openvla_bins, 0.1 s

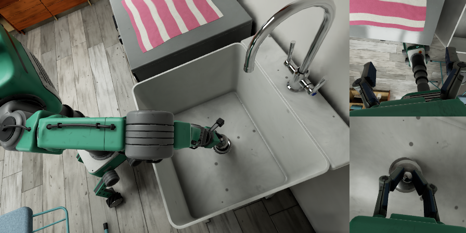R 203 101 926, 63 16 76, 39 78 -49, 18. L -227 -486 736, 21 44 87, 60 65 -47, 116. Base. Camera 977, -21 -44 -87

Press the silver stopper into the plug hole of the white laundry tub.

128 128 128 128 128 128 0 128 128 128 128 128 128 255 128 128 128
